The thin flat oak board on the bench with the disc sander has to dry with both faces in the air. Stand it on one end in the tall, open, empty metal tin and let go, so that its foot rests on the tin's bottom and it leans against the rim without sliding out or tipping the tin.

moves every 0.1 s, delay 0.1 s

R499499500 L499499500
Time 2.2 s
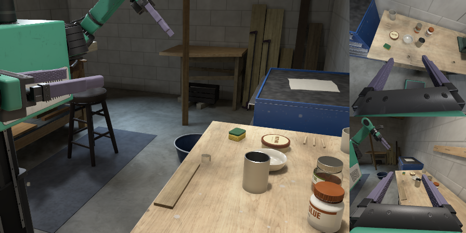C521 R461532382558507581581500442080e385583357 L495529513562573471485474405080e412537549

L499502497500503500500
L500507492501506500500
R499500500 L502512487502510500500
L503517483502514499500
L504522480502516499500
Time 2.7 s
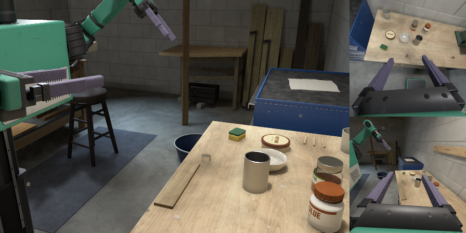C521 R461533382558507581581500442080e385583357 L496534508557574464471477407080e412538549

L504525478503518499500
L505528477503519499500
L505530477503518499500
L505532477503518499500
L505533478502518499500e510503501
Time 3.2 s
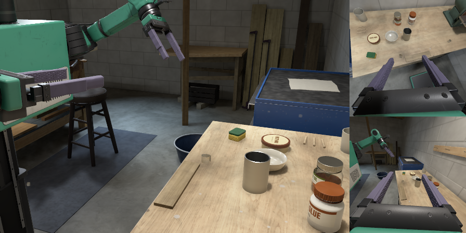C521 R461533382558507581581500442080e385583357 L499550496543575451441482421080e415540550

L505534478502519499500e514503501
L505534478502519498500
L505535478502518498500
L504537478502518498500
L504537479502518497500
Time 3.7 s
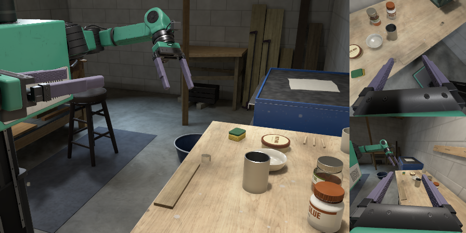C521 R461533382558507581581500442080e385582357 L502568484527577442419486444080e422539550

L504536480502518497500
L503536480502518497500
L503537481501518497500
L503537482501518497500
L502536482501518497500
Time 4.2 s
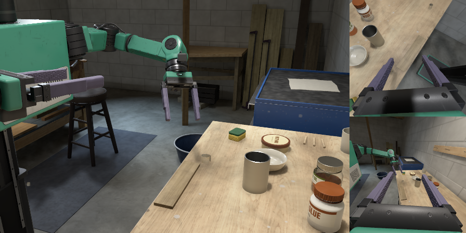C521 R461533382558507581581500442080e385582357 L505589473509577437404492475080e436537549

L501535483501518497500
L500534484501518497500
L499533485500518497500
L498532486500519497500
L497529488500518497500
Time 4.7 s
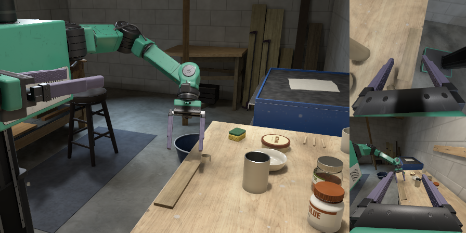C521 R461533382558507581581500442080e385582357 L505610464489578439401497514080e458536540

L496525490500516497500
L496520492500512498500
L496514495500509498500
L497507497499506498500
hold
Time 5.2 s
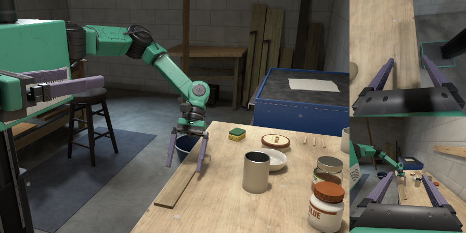C521 R461533382558507581581500442080e385582357 L504621460478578442406500535080e466539533

hold
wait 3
L499499501
hold
hold
L499500500501500500500
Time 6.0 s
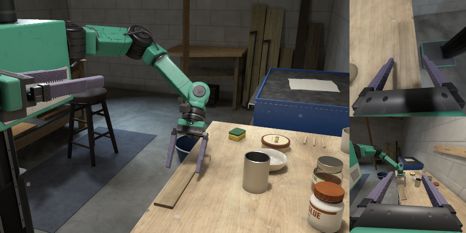C521 R461533382558507581581500442080e385582357 L504620460478578442406500535080e466539533

L498506498
L498512496
L498511496
L498507497500500500460
L498503498500500500460
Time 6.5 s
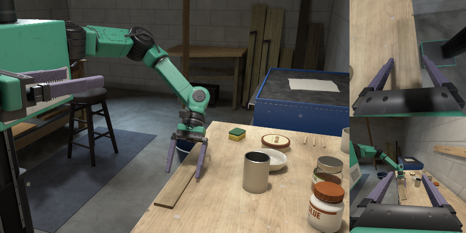C521 R461533382558507581581500442080e385582357 L504625458478579442406500535080e468540531

L498500499500500500460
hold
L499499500500500500460
L499499500500500500490
L499499500500500500490
L499499500500500500490
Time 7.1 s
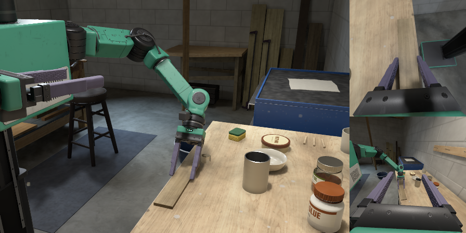C521 R461533382558507581581500442080e385582357 L503625458478579442406499535051e468540531

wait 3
L499490500500500499500
L500479500499500498500
L503469499497500494500
L506464498496501490500
L509462497496501486500
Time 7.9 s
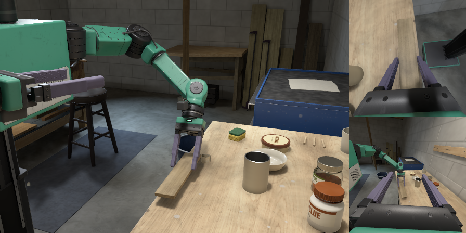C521 R461533382558507581581500442080e385583357 L505616457483579440407507535051e465538534

L512462496496501483500
L514463495497502482500
L516465495498502482500
L517468495499501482500
L518469495501500482500
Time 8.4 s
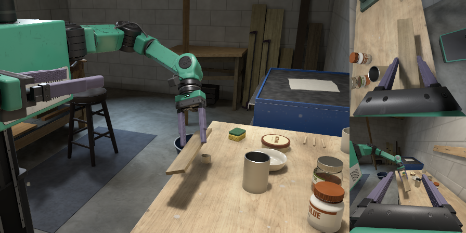C521 R461533382558507581581500442080e385582357 L514595455510577437416541537051e456534541

L519470495503501482500
L521471495504501482500
L521473495505500483500
L521474495507500483500
L522476495509500484500
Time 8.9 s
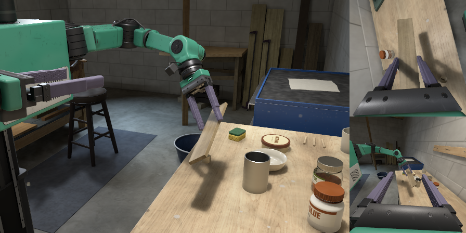C521 R461533382558507581581500442080e385582357 L525580452535575443434562542051e457532540

L522477495510500485500e513488489
L521479495511500485500e515485487
L521481496512500486500
L521483497513500487500
L520484497514499488500
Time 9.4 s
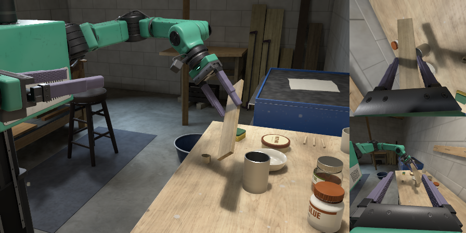C521 R461533382558507581581500442080e385583357 L538569450555573460452567557051e465525534

L519486497515499489500
L518486498516499490500
L517489498516500492500
L515491498516500493500
L514492499517499494500
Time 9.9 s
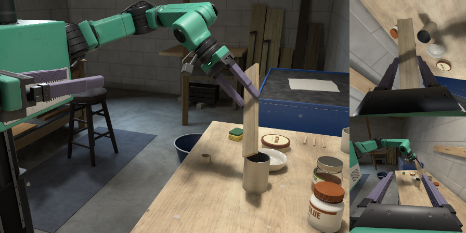C521 R461533382558507581581500442080e385583357 L548563448567572482462554575051e473517522

L513493499518499495500
L511496500518499497500
L509497500518499498500
L507498501518499499500
L506500502518499500500
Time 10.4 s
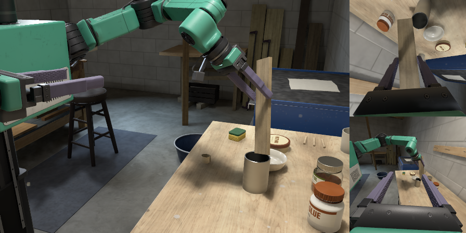C521 R461533382558507581581500442080e385583357 L555562448571570508463528589051e479511507

L504501502517499502500
L501501502515499503500
L500501502512499503500
L499501503509499502500
L499501502505500501500
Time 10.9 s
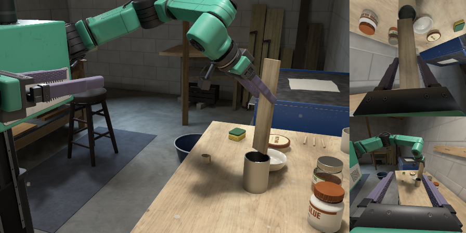C521 R461533381558507581581500442080e385583357 L556563448567569527460502592051e481510495

L499500502502500500500
hold
hold
hold
hold
L498504501
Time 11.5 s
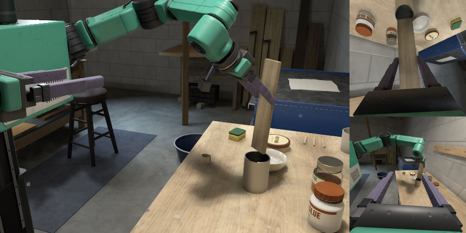C521 R461533382558507581581500442080e385583357 L556563449567568529460500592051e481510494

L498511501
L499517501
L500522501500501501500
L501526502499501502500
L501529502498500503500
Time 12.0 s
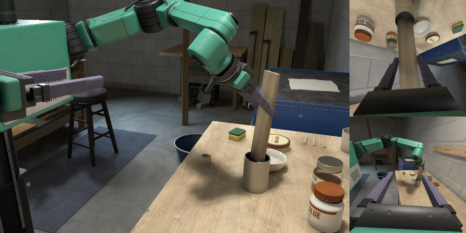C521 R461533382558507581581500442080e385583357 L556572449567569528461500592051e482513494

L501530502498500504500
L502529502498500505500
L501524502498500505500
L500519502498500504500
L500513502498500503500
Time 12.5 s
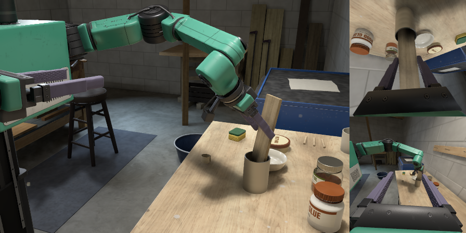C521 R461533382558507581581500442080e385583357 L558588449560576526461500592051e484521492

L499509501
L499504501499500501500
L499502501
hold
hold
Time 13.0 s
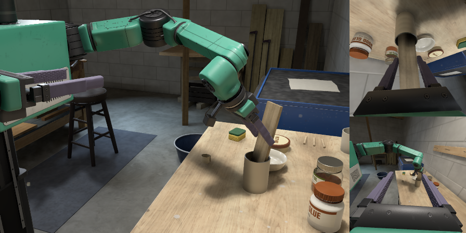C521 R461533382558507581581500442080e385583357 L558591449559577525461500592051e485523492

hold
hold
L499500501500500500529
hold
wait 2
L496496500
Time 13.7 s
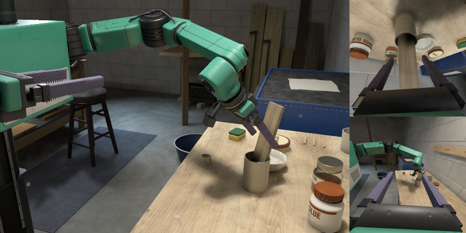C521 R461533382558507581581500442080e385583357 L558591449558577525461500592080e485523492

L491492498
L485486494
L478480491
L472476489e496483501
L469473488
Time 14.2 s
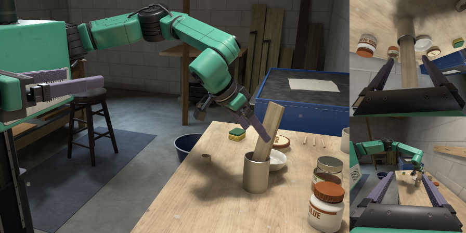C521 R461533382558507581581500442080e385583357 L549583446559577524461501592080e483517494

L468472488
L470474489
L475479490
L481484493
L488490496
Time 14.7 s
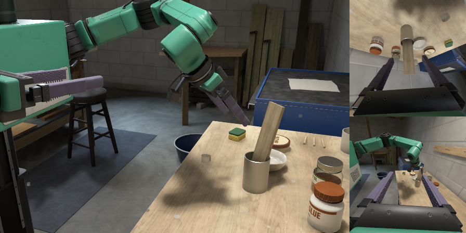C521 R461533382558507581581500442080e385583357 L535571440559577525461500592080e481510493

L495496499
hold
hold
hold
hold
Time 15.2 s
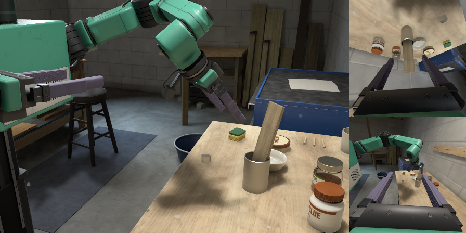C521 R461533382558507581581500442080e385583357 L534570439558577525461500592080e481509493

L499499502
hold
hold
hold
hold
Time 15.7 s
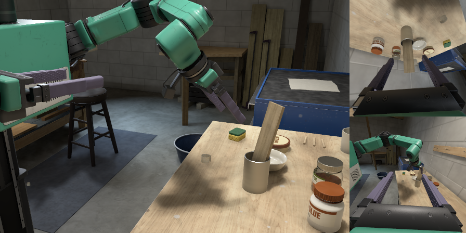C521 R461533382558507581581500442080e385583357 L534570439558577525461500592080e481509493

done
